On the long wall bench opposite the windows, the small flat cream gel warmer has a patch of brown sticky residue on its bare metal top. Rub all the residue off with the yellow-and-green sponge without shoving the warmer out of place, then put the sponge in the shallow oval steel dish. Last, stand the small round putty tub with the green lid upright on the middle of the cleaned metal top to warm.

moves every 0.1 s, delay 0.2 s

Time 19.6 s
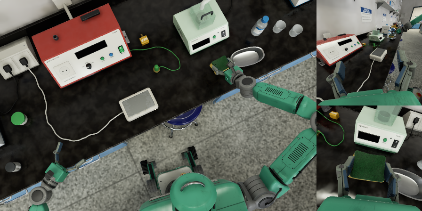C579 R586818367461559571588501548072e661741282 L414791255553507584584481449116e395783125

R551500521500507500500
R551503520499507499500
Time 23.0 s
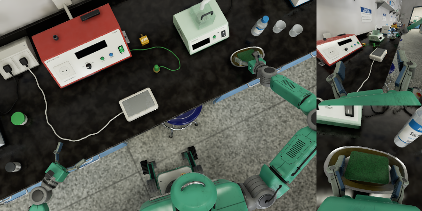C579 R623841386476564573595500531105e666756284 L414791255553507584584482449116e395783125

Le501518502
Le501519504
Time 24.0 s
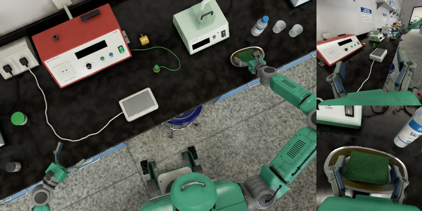C579 R623841386476564573595500531105e666756284 L414791255553507584584482449116e397804127

L500499499500500500482e506526511
R501492496501500500500 L494500502499499500500e503519510
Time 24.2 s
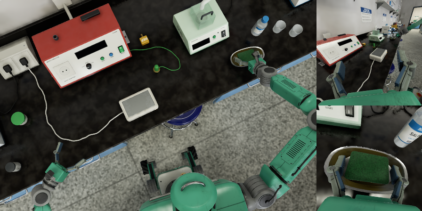C579 R623840386476564573595500531105e666756284 L414791255553507584584482449116e398810129

R503481491 L485503506498497501500
R505470486502500500500e507479485 L473506511498495501500
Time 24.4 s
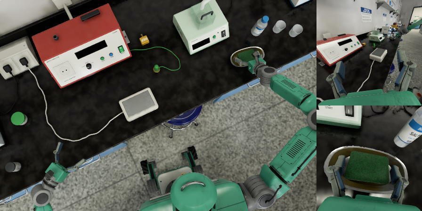C579 R623840386476564573595500531105e666756284 L414791255553507585584481449116e400816131

R505461482503500501500e510475478 L462509515497493502500
R506458478503500501500e513474472 L455511519496491502500
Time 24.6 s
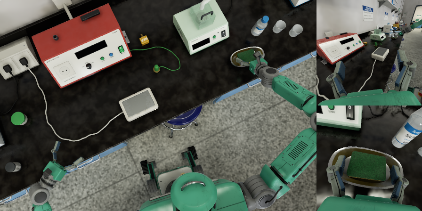C579 R624836384476563574595500531105e668754282 L410792257551509586585481451112e400817133

R508458475503500501500e513474469 L453512520495491502500
R508459473503500501500e512476468 L453513520495491502500
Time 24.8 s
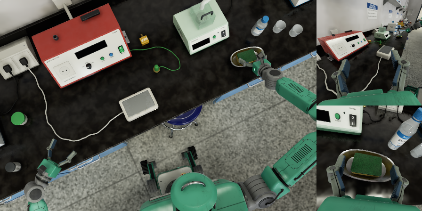C579 R625827380475561575595500531105e671749277 L401794261546512588588481457098e397815134

R508463472503500501500e511478467 L453515520495490503500
R508469476503500501500e508481471 L453516520495489503500
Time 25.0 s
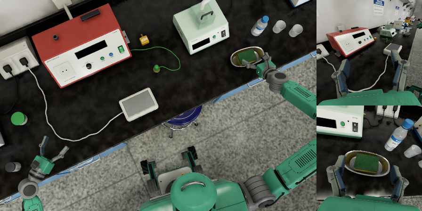C579 R627819374475559577595500531105e674743270 L390797265540515590591481463098e394811137

R507476481e504485478 L454516520494489503500e487481518
R504486488501500500500e502491487 L457516519493488503500
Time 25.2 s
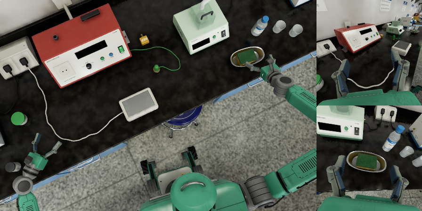C579 R629811369474557578595500531105e677739263 L380801269534519592593481470098e391807140

R502494495 L460515517492485503500
L462515516492483504500
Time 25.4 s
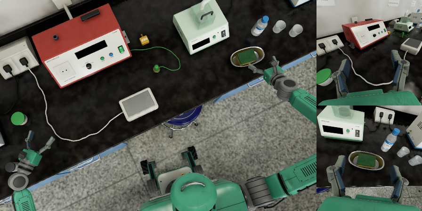C579 R630807365474556579595500531105e679736258 L370805273526524593596481478098e389804144

L463516516491483504500
L464516515491483504500
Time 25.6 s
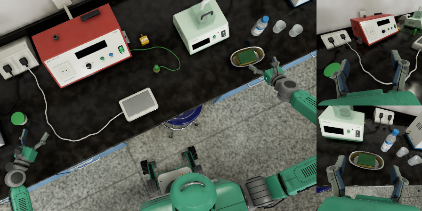C579 R630807365474555579595500531105e679735256 L362808277516530594598482489098e386798147

L464516515491483504500
L464518515491483504500
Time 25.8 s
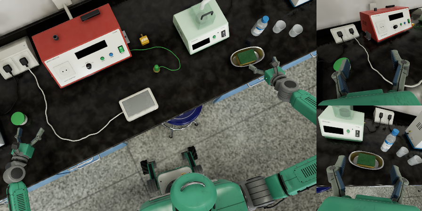C579 R630807365474556579595500531105e679735256 L354812280504537593599485502098e384789150

L464518516491483504500e498443547
L465519515491484504500e503446555
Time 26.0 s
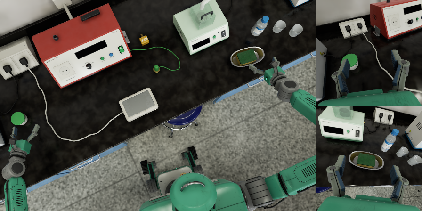C579 R630807365474556579595500531105e679735256 L346816283492542590598488515098e382780155

L466518514492484505500
L471516511493486504500
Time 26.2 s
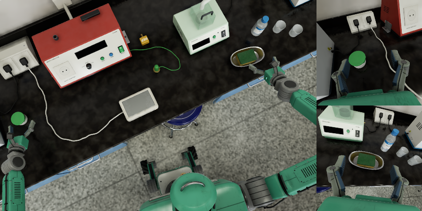C579 R630807365474556579595500531105e679735256 L338820287480548586596491527098e381769164

L479511509494489503500
L488506505496493502500
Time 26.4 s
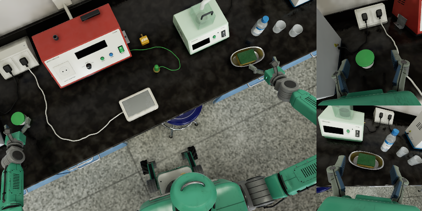C579 R630807365474556579595500531105e679735256 L330824289470552580593496537098e382760175

L496502502
hold
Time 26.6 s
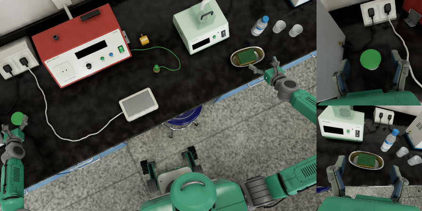C579 R630807365474556579595500531105e679735256 L326827291464554576590499543098e383756184

L501498499500499500500
hold
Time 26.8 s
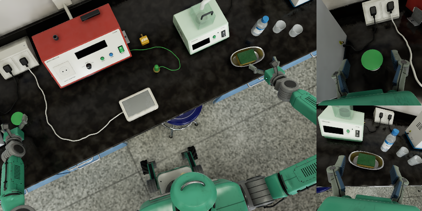C579 R630807365474556579595500531105e679735256 L325827291462555575589500545098e384755187

hold
hold
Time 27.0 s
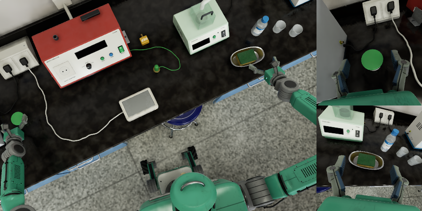C579 R630807365474556579595500531105e679735256 L325827291462555575589500545098e384754188

hold
hold
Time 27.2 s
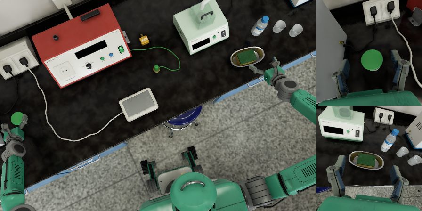C579 R630807365474556579595500531105e679735256 L325827291462555575589500546098e384754188

L502497498
hold
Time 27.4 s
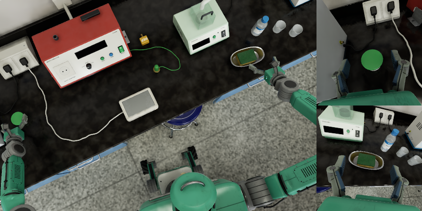C579 R630807365474556579595500531105e679735256 L325827291462555575589500546098e384754188

hold
L501498499
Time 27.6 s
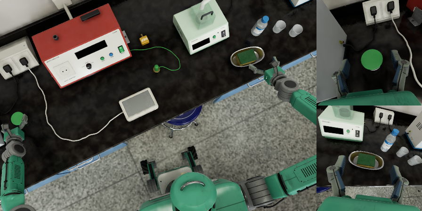C579 R630807365474556579595500531105e679735256 L326827291462555575589500546098e385754188

hold
L501499500
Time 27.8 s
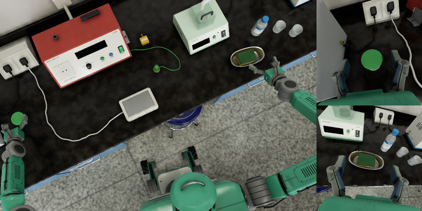C579 R630807365474556579595500531105e679735256 L326827291462555575589500546098e385753188

L499506504
L497515508
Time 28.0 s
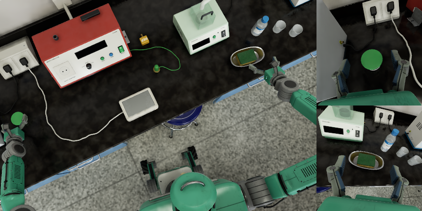C579 R630807365474556579595500531105e679735256 L326827291462555575589500546098e385753188

L496524510
L496527510
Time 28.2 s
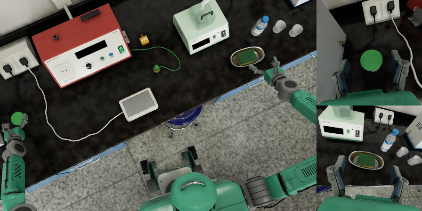C579 R630807365474556579595500531105e679735256 L325829293462555575589500546098e384755189

L497524507
L498519504
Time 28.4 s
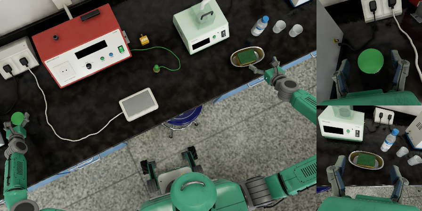C579 R630807365474556579595500531105e679735256 L324835295462555574589500546098e384760192

L500510501
hold
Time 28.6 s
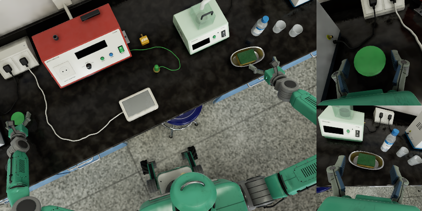C579 R630807365474556579595500531105e679735256 L323840297462555574589500546098e383766194

L501497500
L501497499500500500460
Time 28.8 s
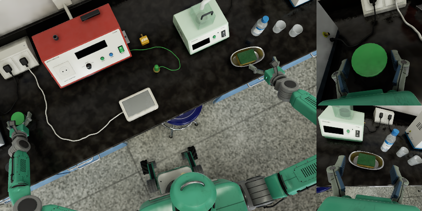C579 R630807365474556579595500531105e679735256 L323843297462555575589500546098e383769194

L501498499500500500460
L501498499500500500460
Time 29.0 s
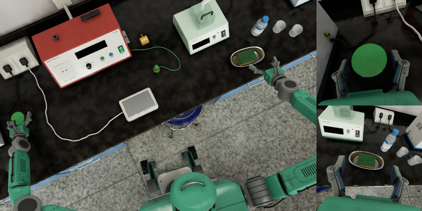C579 R630807365474556579595500531105e679735256 L323842297462555575589500546098e383769194

hold
L501497499500500500460
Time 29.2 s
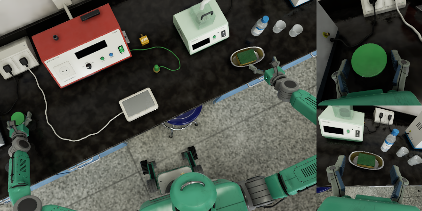C579 R630807365474556579595500531105e679735256 L323842297462555575589500546098e383769194

L501497500500500501476
hold
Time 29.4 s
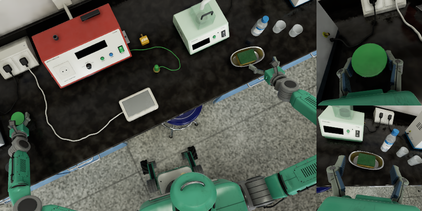C579 R630807365474556579595500531105e679735256 L323842297462555575589500546066e383769194

L502498499500500500500
L501496499
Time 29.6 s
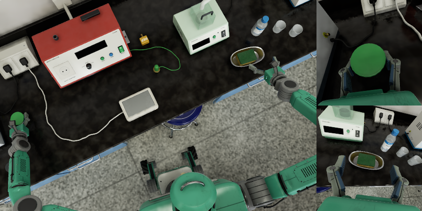C579 R630807365474556579595500531105e679735256 L323842297462555575589500546065e383769194

L501487499
L502474500
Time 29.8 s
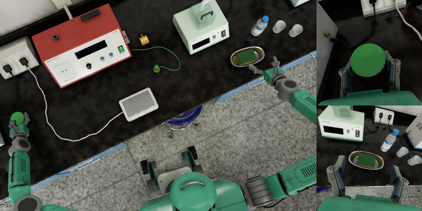C579 R630807365474556579595500531105e679735256 L323842297462555574589500546065e383769194

L503462498
L503455496
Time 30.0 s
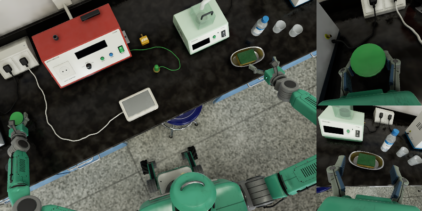C579 R630807365474556579595500531105e679735256 L323840297462555575589500546065e383768194

L503458494
L503466494
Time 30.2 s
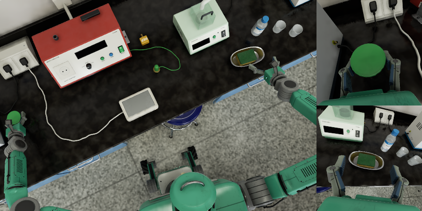C579 R630807365474556579595500531105e679735256 L323831297462555575589500545065e384762193

L503480496
hold
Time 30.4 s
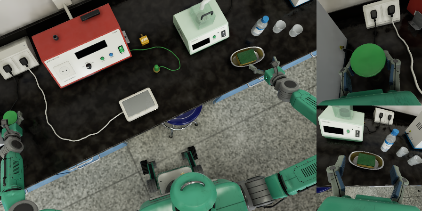C579 R630807365474555579595500531105e679735256 L324823295462555575589500546065e385755192

L501498499
hold
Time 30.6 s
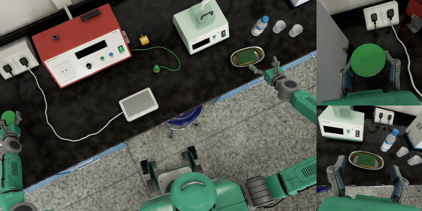C579 R630807365474555579595500531105e679735256 L324820295462555574589500546065e386751191

L502497499
L514497501500502500500
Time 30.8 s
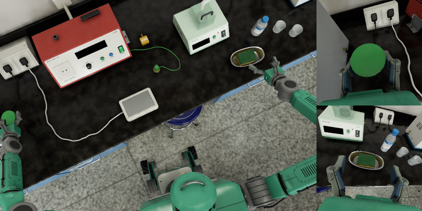C579 R630807365474556579595500531105e679735256 L324820295462555574589500546065e386751191

L528497503500503500500
L542496505500504500500
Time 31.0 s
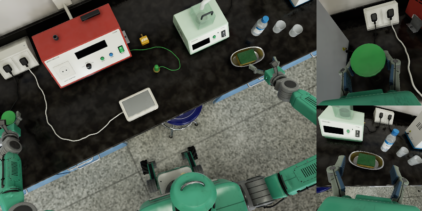C579 R630807365474556579595500531105e679735256 L325820295462555575589500545065e386751191

L551496506500505500500e510478506
L555497506500505500500
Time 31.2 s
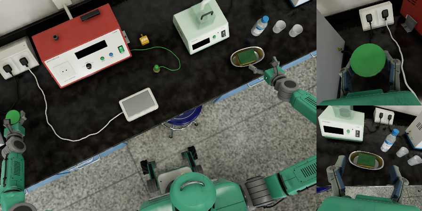C579 R630807365474556579595500531105e679735256 L332820296464555576590500543065e387748191

L556497506500505500500
L556497506500506500500
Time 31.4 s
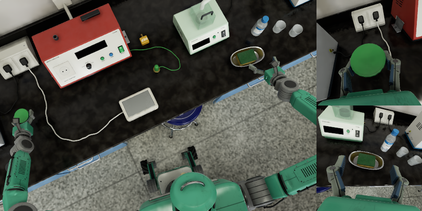C579 R630807365474556579595500531105e679735256 L343820298467555577592500540065e389742192

L555497507500506500500
L555497507500505500500
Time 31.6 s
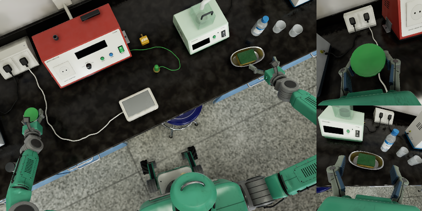C579 R630807365474556579595500531105e679735256 L355820299469554578593500536065e392738194

L555497507500505500500e517483519
L555497506500506500500e518484520
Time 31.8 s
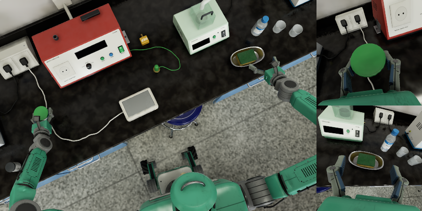C579 R630807365474556579595500531105e679735256 L366819301472554579595500533065e395734196

L555498506500506499500e518486520
L555497506500506499500e516490518
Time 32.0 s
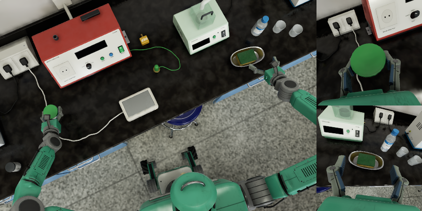C579 R630807365474556579595500531105e679735256 L378819303475554580596501529065e398730199

L555497507500505500500e513494516
L555497506500505500500e515494518
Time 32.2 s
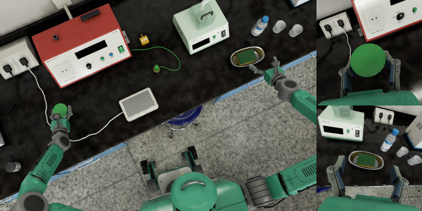C579 R630807365474556579595500531105e679735256 L390819305479555581597500525065e402726203

L555498506500506500500e520492521
L554497506500506500500e523492523
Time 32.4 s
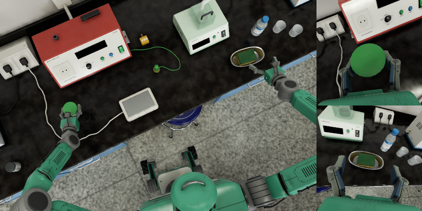C579 R630807365474556579595500531105e679735256 L402819307481555582598500522065e405724207

L554498506500506500500e524492524
L554497506500506499500e526493524
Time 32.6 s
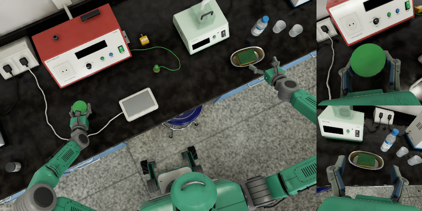C579 R630807365474556579595500531105e679735256 L414818309485555582598501518065e410722211

L554497506500505499500
L554498506500505500500
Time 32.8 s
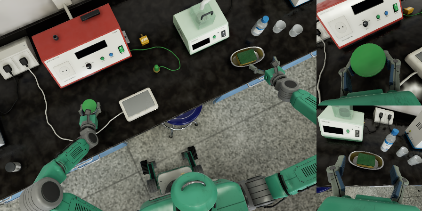C579 R630807365474556579595500531105e679735256 L425818310488555583599501514065e415720216

L554498506500506500500
L554497506501506500500e533496522
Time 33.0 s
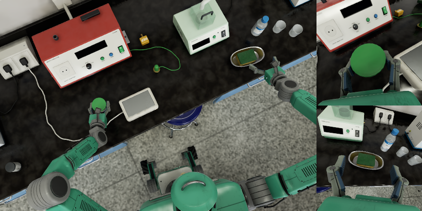C579 R631807365474556579595500531105e679735256 L437818312491555583599500510065e421719221

L553497506501506499500e536496521
L554498505500505500500e537498520
